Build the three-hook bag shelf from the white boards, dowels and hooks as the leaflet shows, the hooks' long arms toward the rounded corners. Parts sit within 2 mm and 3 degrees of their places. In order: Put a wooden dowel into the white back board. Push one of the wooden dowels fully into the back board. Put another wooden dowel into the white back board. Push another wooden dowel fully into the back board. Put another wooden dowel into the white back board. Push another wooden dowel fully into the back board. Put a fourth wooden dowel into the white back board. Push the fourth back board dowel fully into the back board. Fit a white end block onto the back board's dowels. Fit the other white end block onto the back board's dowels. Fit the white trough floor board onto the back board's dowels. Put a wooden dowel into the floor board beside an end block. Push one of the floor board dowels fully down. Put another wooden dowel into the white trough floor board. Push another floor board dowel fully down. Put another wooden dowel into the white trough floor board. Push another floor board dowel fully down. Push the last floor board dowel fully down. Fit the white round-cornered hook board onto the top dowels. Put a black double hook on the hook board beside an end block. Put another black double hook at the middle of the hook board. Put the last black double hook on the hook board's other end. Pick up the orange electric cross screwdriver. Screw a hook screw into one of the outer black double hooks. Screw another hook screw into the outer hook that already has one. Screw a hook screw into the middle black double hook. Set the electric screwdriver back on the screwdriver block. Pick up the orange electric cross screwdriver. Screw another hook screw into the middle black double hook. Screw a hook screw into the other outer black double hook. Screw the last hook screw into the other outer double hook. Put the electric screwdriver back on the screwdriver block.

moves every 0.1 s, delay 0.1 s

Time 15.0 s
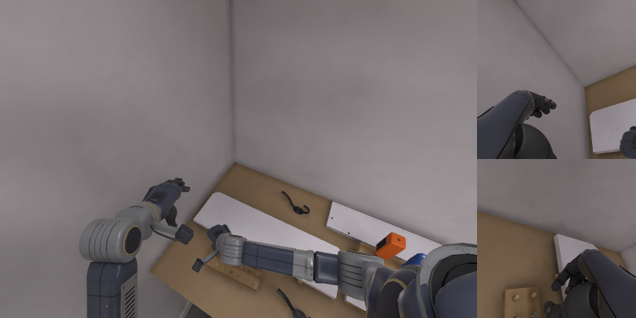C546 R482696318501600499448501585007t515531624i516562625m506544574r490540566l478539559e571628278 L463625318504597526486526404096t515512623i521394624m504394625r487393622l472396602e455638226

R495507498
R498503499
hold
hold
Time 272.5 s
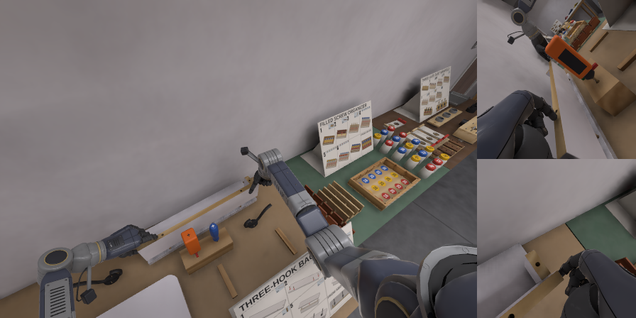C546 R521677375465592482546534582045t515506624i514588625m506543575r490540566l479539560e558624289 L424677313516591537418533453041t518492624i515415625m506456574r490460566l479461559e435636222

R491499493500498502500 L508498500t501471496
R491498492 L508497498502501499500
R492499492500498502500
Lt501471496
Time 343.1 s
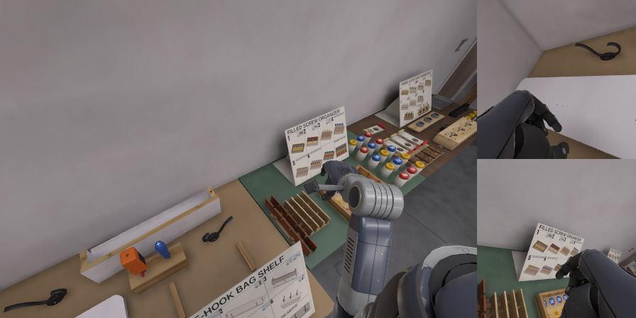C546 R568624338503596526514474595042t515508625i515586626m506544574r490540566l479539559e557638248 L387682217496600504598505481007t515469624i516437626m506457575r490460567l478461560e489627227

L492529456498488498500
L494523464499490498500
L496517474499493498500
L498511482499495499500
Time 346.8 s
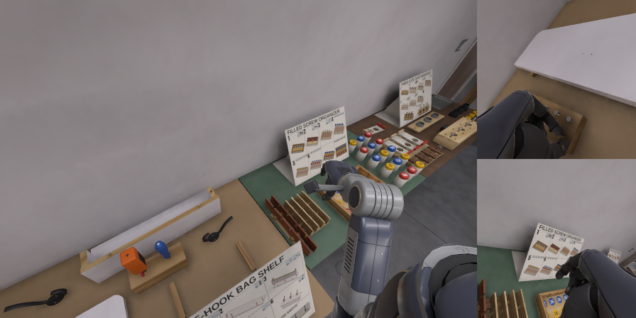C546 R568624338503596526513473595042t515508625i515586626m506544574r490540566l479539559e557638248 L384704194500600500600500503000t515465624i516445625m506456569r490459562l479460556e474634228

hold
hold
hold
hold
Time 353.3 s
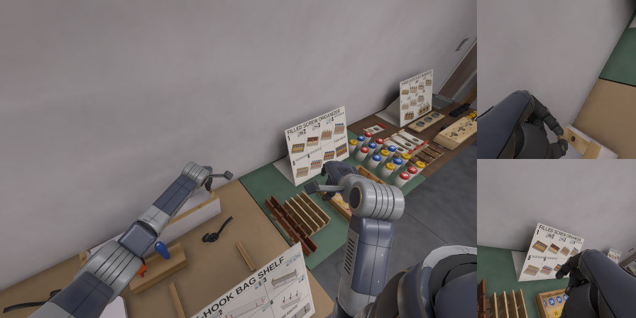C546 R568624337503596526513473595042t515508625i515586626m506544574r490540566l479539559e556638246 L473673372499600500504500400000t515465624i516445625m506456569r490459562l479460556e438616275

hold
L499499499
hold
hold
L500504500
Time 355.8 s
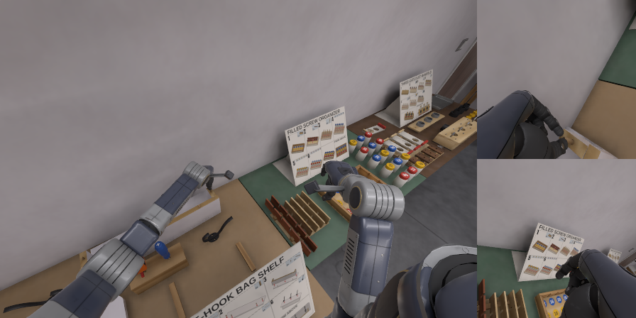C546 R568624338503596526513473595042t515508625i515586626m506544574r490540566l479539559e557638247 L473673373500600500504500400000t515463624i517445625m506457573r490460565l478461559e439616276

L500503499t500497499i500501500r500500499l501500500
L500507499m500500499r500500499l501500499
L499507498t500499500i500499500m500500501r500500501l500500501
L499505498t500501501
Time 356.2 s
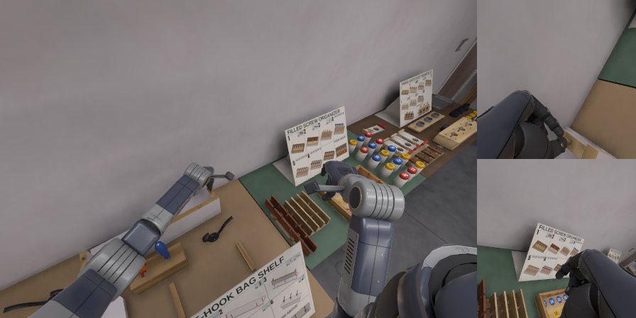C546 R568624338503596526513473595042t515508625i515586626m506544574r490540566l479539559e557638247 L473675373500600500504500400000t515462624i517446625m507457573r490460564l479461558e439616276

hold
L499502499
Li499500501
Lt500498499
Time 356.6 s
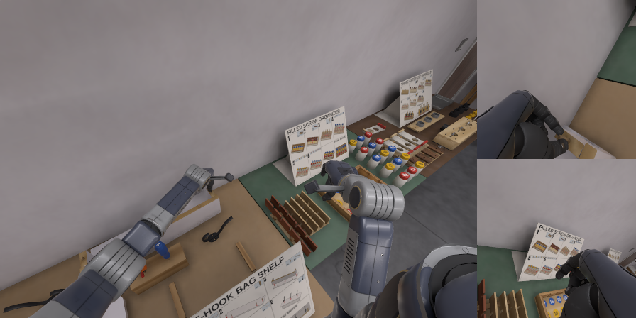C546 R568624338503596526513473595042t515508625i515586626m506544574r490540566l479539559e557638247 L473676373500600500504500400000t515464625i516443625m506457574r490460566l479461560e440616276

Lt500497499
Lt499505499i499494499
Lt499507499i499493499
Lt499508499
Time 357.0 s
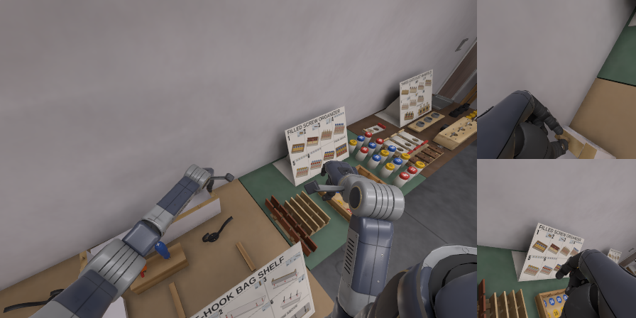C546 R568624338503596526513473595042t515508625i515586626m506544574r490540566l479539559e557638247 L473676373500600500504500400002t515466624i516441626m507457574r490460566l479461560e440616276

Lt500504500
hold
Lt501499501
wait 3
L499497498
L500493500
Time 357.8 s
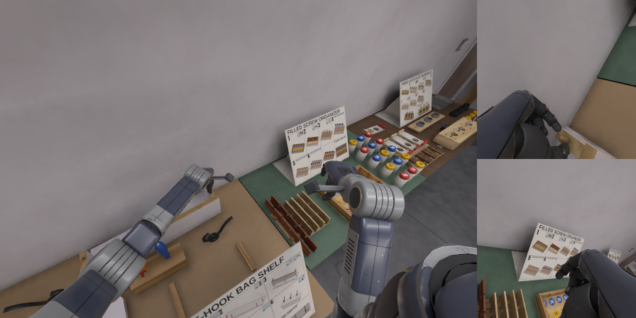C546 R568624338503596526513473595042t515508625i515586626m506544574r490540566l479539559e557638247 L473676373500600500504500400009t515470625i515436625m507457574r490460566l479461560e440616276

L503489504
L506489509
L509493514
L511498517
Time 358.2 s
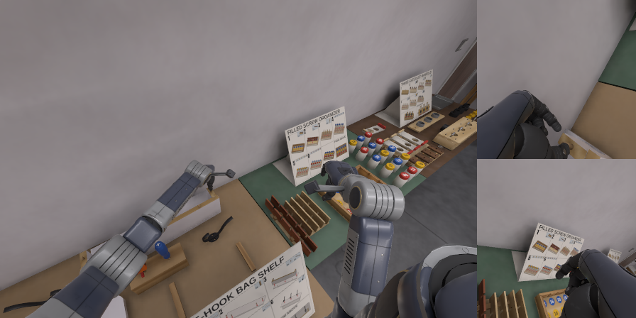C546 R568624338503596526513473595042t515508625i515586626m506544574r490540566l479539559e557638247 L475673376500600500504500400009t515470625i515436625m507457574r490460566l479461560e441614278

L511499518
L511499518
L511498518
L509498514
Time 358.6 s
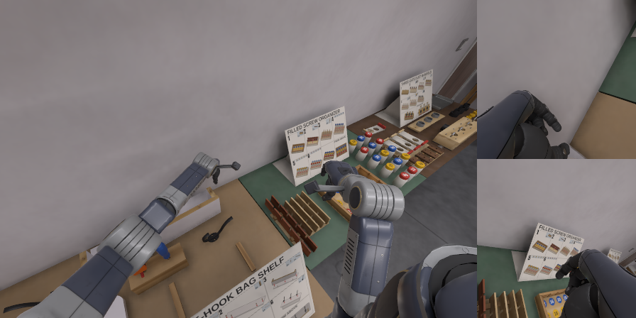C546 R568624338503596526514473595042t515508625i515586626m506544574r490540566l479539559e557638247 L479673384500600500504500400009t515470625i515436625m507457574r490460566l479461560e450605286

L505498506
hold
hold
hold
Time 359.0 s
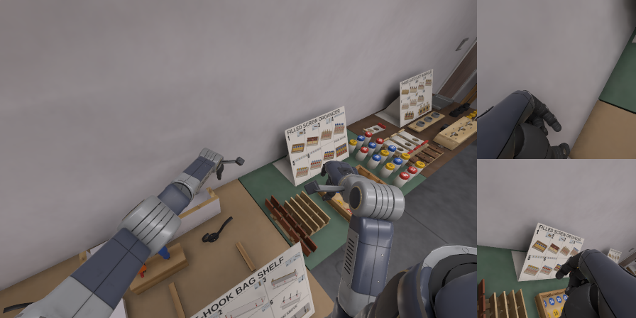C546 R568624337503596526514473595042t515508625i515586626m506544574r490540566l479539559e556638246 L482672388500600500504500400009t515470625i515436625m507457574r490460566l479461560e459597290

hold
hold
hold
L494499492
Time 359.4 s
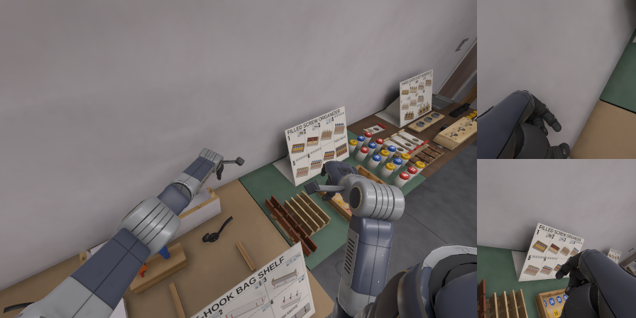C546 R568624337503596526513473595042t515508625i515586626m506544574r490540566l479539559e557638247 L482672388500600500504500400009t515470625i515436625m507457574r490460566l479461560e460597290

L489499485
L485500481
L485499481
L485499481
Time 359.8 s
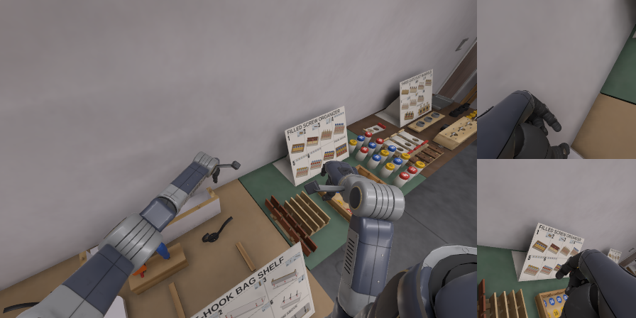C546 R568624337503596526513474595042t515508625i515586626m506544574r490540566l479539559e557638247 L478672383500600501504501400009t515470625i515436625m507457574r490460566l479461560e449606285

L487499482
L491503487
L496508494
L499510498
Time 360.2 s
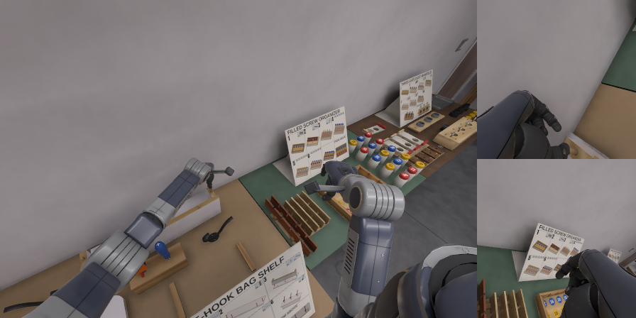C546 R568624338503596526513473595042t515508625i515586626m506544574r490540566l479539559e557638247 L473673377500600501504501400009t515470625i515436625m507457574r490460566l479461560e441613279

L499511498
L499514498
L499517498
L498520498t501501500
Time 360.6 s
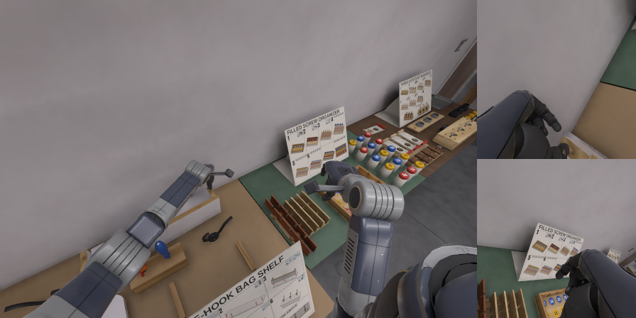C546 R568624338503596527514473595042t515508625i515586626m506544574r490540566l479539559e556638248 L473676378500600501504501400009t514470624i515436625m507457574r490460566l479461560e442613280

L498523498
L497525497
L497527497t503500500
L496527497t504500501
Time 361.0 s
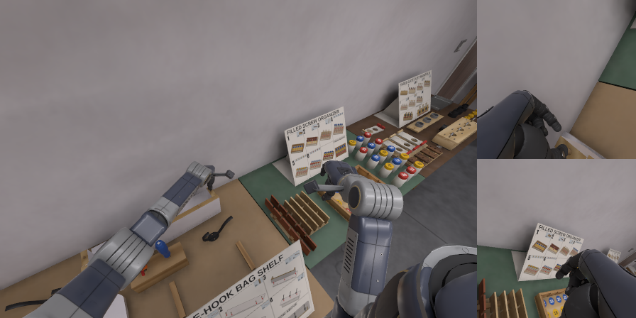C545 R567624339503596527513473595042t515508625i515586626m506544574r490540566l479539559e556638249 L473678380500600501504501400009t512471623i515436625m507457574r490460566l479461560e443613282

Lt505500501
Lt506499502
Lt507499502
Lt508499502
L496526497t508499502
L496528497t508499502
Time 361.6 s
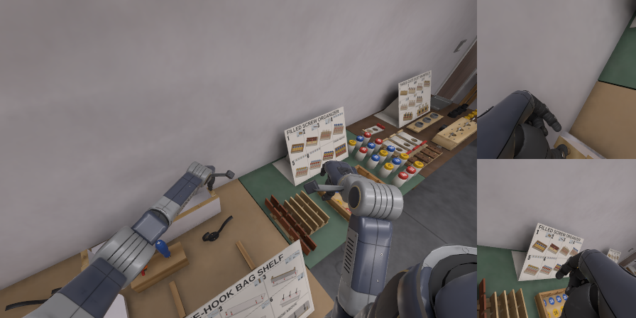C545 R568624339503596527513473595042t515508625i515586626m506544574r490540566l479539559e556638249 L474678380500600501503501400009t512471623i515436625m507457574r490460566l479461560e444612283

L496528497t509499502
hold
Lt510498502
hold
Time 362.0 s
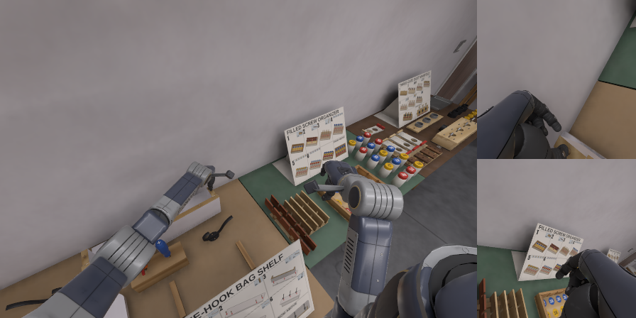C545 R568624339503596527513473595042t515508625i515586626m506544574r490540566l479539559e557638250 L474678380500600501503501400010t513471625i515436625m507457574r490460566l479461560e445612284

hold
L497519496t510498501
L497508496t510497501e492506494
L498498499t510500501
L500489499
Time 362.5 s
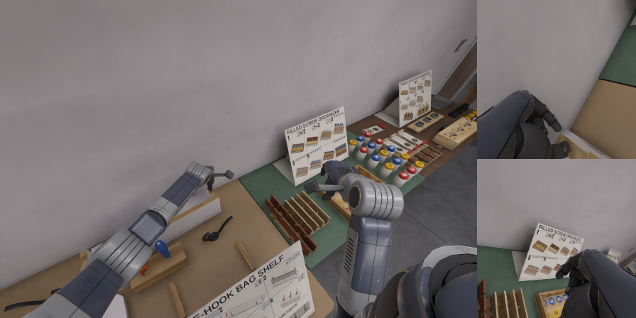C546 R568624338503596526513473595042t515508625i515586626m506544574r490540566l479539559e557638248 L473678378500600500504500400007t518469626i515436625m507457574r490460566l479461560e443612281

L501487498t504500499
Lt495501499
Lt492501499
Lt492501499
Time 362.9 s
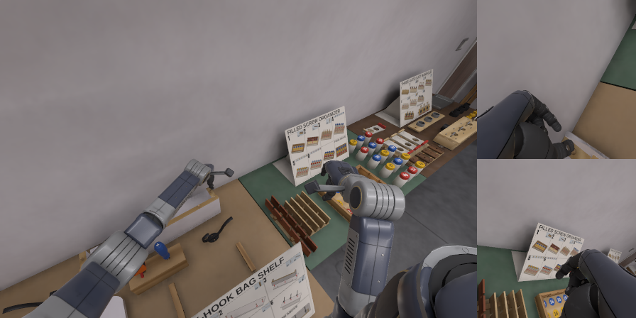C546 R568624337503596526513473595042t515508625i515586626m506544574r490540566l479539559e557638247 L473674377500600500504500400008t521470625i515436625m507457574r490460566l479461560e441613279

hold
hold
hold
L499499499
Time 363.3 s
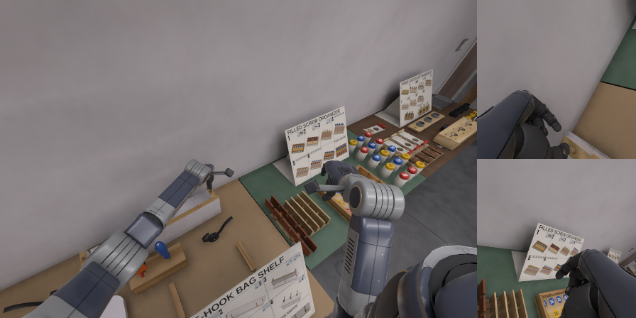C546 R568624338503596526513474595042t515508625i515586626m506544574r490540566l479539559e557638247 L473674377500600500504500400009t515470624i515436625m507457574r490460566l479461560e441613279

L499499499
hold
hold
hold
B499501497
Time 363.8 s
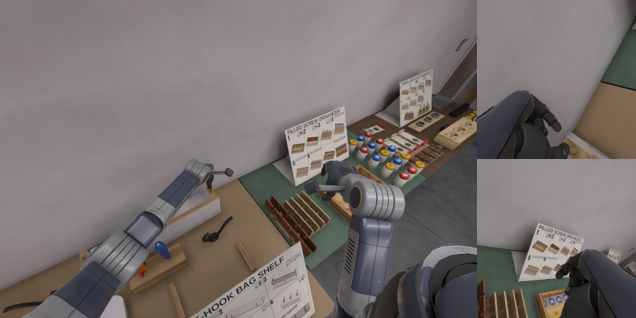C546 R568624338503596526513473595042t515508625i515586626m506544574r490540566l479539559e557638247 L473674377500600501504501400009t515470624i515436625m507457574r490460566l479461560e441613279

B496507487
B492515471
B488523454
B485529443
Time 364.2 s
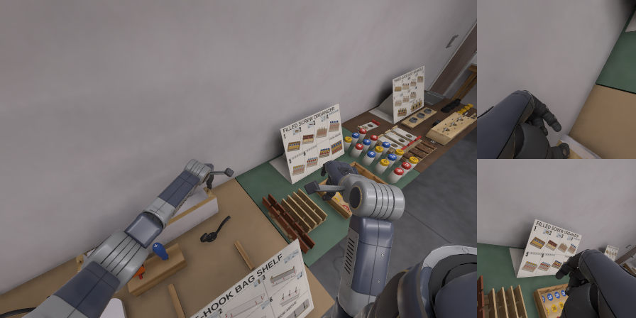C546 R567624337503597526514474596042t515508625i515586626m506544574r490540566l479539559e556638245 L472675377500600500504500400009t515470624i515436625m507457574r490460566l479461560e440613278

B484533437
B484534436
B485531439
B487526449
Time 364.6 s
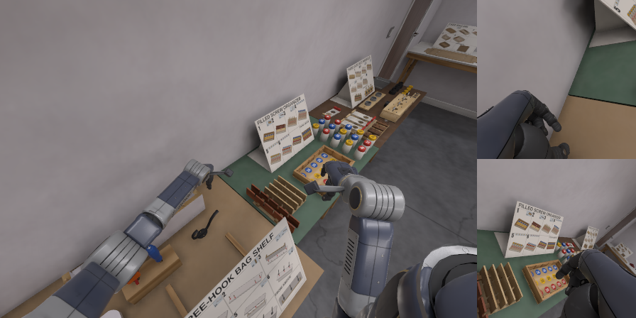C546 R567623338503596527513473595042t515508625i515586626m506544574r490540566l479539559e556638248 L473674378500600501504501400009t515470624i515436625m507457574r490460566l479461560e441613280

L501501501 B490518463
B495510480
hold
hold
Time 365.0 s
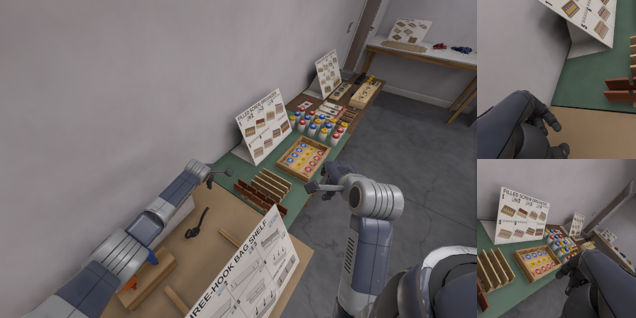C546 R568624338504596527513473595042t515508625i515586626m506544574r490540566l479539559e558638248 L473674378500600501504501400009t515470624i515436625m507457574r490460566l479461560e442613281

hold
hold
hold
hold
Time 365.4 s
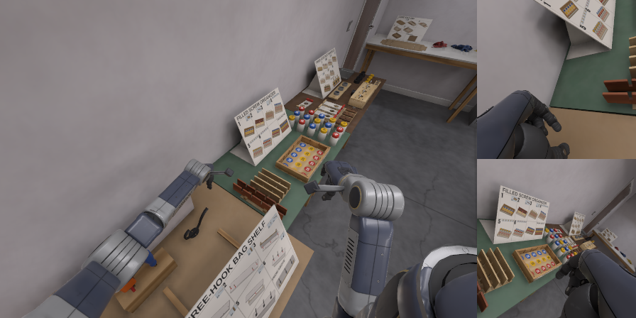C546 R568624337503596526513474596042t515508625i515586626m506544574r490540566l479539559e556638246 L473675377500600500504500400009t515470624i515436625m507457574r490460566l479461560e441613279

hold
hold
hold
L493499488500494500500t500504500i500496500
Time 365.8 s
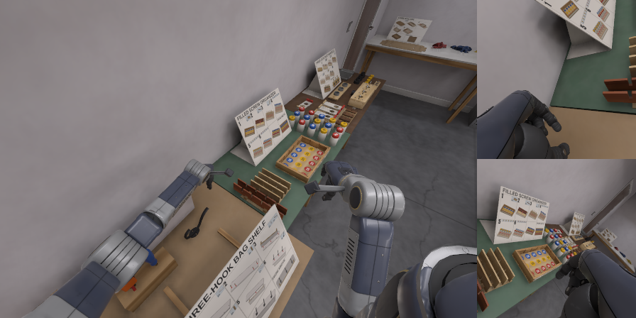C546 R568624338503596526514473595042t515508625i515586626m506544574r490540566l479539559e557638247 L473674377500600501504501400009t515470624i515436625m507457574r490460566l479461560e441613279

L486499475500487500500
L483500468500483500500
L482499466500481500500
L480499465500481500500
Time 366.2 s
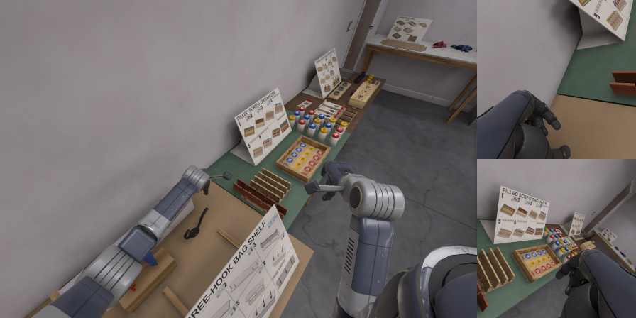C546 R568624337503596526513474595042t515508625i515586626m506544574r490540566l479539559e557638246 L468675369500600500520500402014t515474624i515433625m507457574r490460566l479461560e437619272

L480500465500481500500
L480504465499481500500
L481508466499481500500
L484514471500481500500
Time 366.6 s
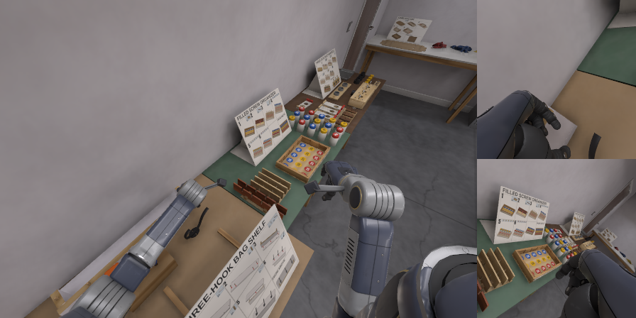C546 R568624338503596526514474595042t515508625i515586626m506544574r490540566l479539559e557638247 L460675354500600501547500412015t515474624i515433625m507457574r490460566l479461560e436628259

L487519477500481500500
L489524479499481500500
L489527479499481501500
L490525482500484501500
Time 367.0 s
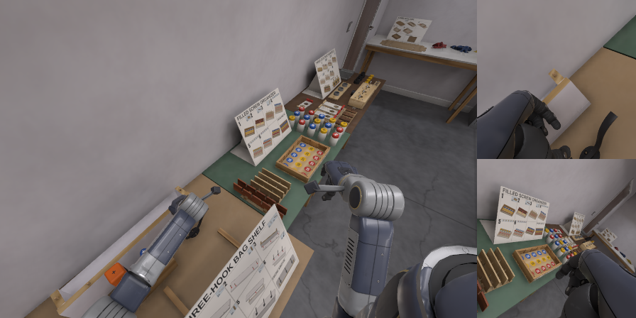C546 R568624338503596526513473595042t515508625i515586626m506544574r490540566l479539559e557638247 L454683344501600500570500429015t515474624i515433625m507457574r490460566l479461560e438631252

L492519486500488500500
L495510491500493500500
hold
hold
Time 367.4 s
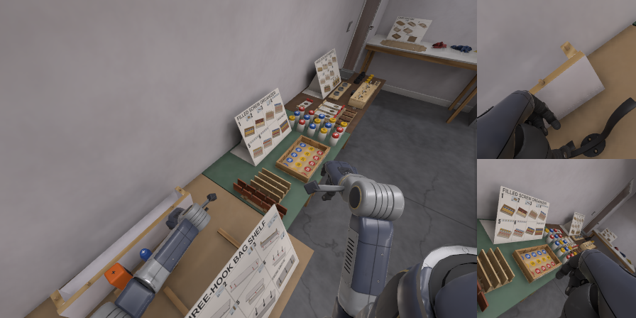C546 R568624338503596526513473595042t515508625i515586626m506544574r490540566l479539559e557638247 L451691338500600500582500443015t515474624i515433625m507457574r490460566l479461560e440633250

L500500499
L501501499
L503507496
L505513493499501500500t500497500i500503500
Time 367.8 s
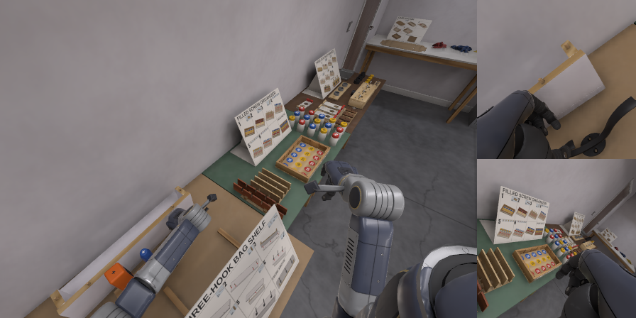C546 R568624338503596526513473595042t515508625i515586626m506544574r490540566l479539559e557638247 L451692337500600500582500443015t515474624i515433625m507457574r490460566l479461560e440633250

L505515494t501493499i501506499m500500499r500500499l500500499e499499502
L502513497500500499500t500497500i500502500m499500500r499500500l501500500
L499507499t501492498i501508498m500500499r500500499l500500499
Lt499501500i499499500m500500501r500500501l500500501
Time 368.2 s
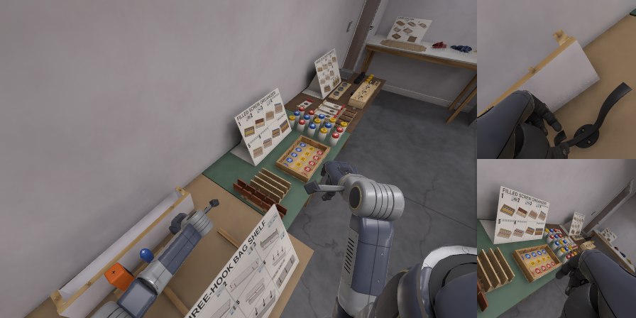C546 R568624338503596526513473595042t515508625i515586626m506544574r490540566l479539559e557638247 L452698336500600499582499443008t515470624i516436625m506457574r490460566l479461559e440633250

L500500499
Lt499504501i499496501
Lt500499501i500502501l501500500
Lt500496501
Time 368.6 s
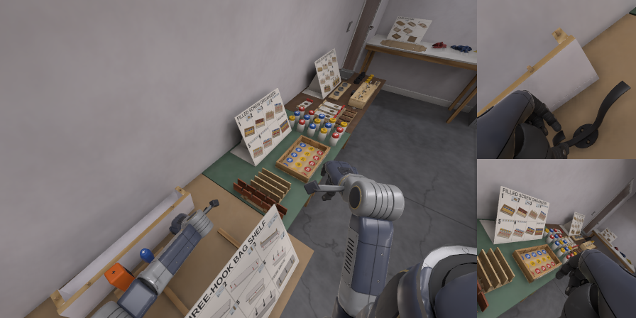C546 R568624338503596526513473595042t515508625i515586626m506544574r490540566l479539559e557638247 L453699336501600499582499443009t515470624i515436625m506457575r490460567l478461560e440633250

Lt500495500i500505500
Lt500494500i501506500
Lt500494500i501506500
Lt500498499i500503499m500500499r500500499
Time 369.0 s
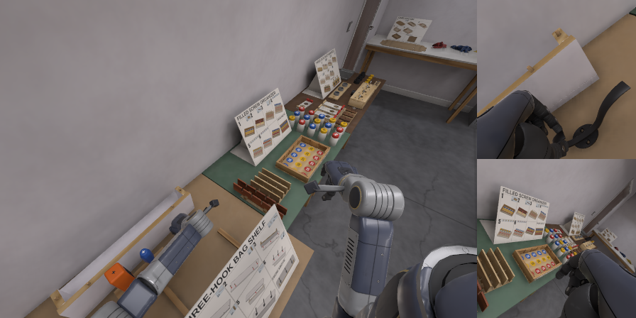C546 R568624338503596526513473595042t515508625i515586626m506544574r490540566l479539559e557638247 L453699336501600499582499443002t515466625i516440626m506457575r490460567l479461560e440633250

Lt501493497i501508497m500500498r500500498l500500498
Lt501487495i502513495m500500497r500500497l500500497
Lt501485495i502514495m500500497r500500497
Lt501485495m500500497r500500497l501500497
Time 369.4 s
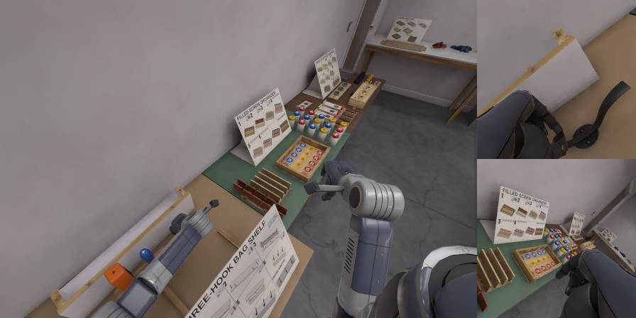C546 R568624338503596526513473595042t515508625i515586626m506544574r490540566l479539559e557638247 L452699336501600499582499443001t515465624i516442626m506457573r490460564l479461558e440633250

Li502514495m500500497r500500497
Lm500500497r500500497l501499498
Lm500500497r500500497l500500498
hold
Lm500500497r500499497l500500498
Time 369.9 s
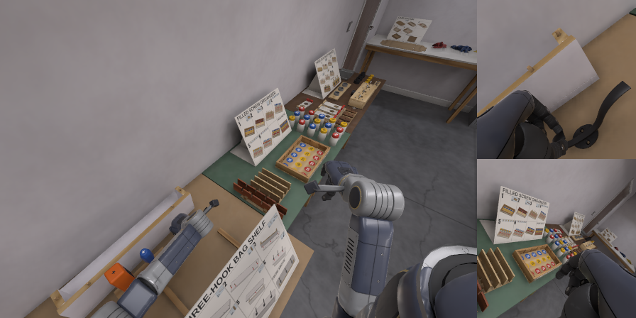C546 R568624338503596526513473595042t515508625i515586626m506544574r490540566l479539559e557638247 L453699336500600499582499443001t515465624i516442626m507456568r490460560l479461554e440633250

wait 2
Lm500500497r500499498l500499499
hold
L500498498
Lm500499499r499499499l500499499
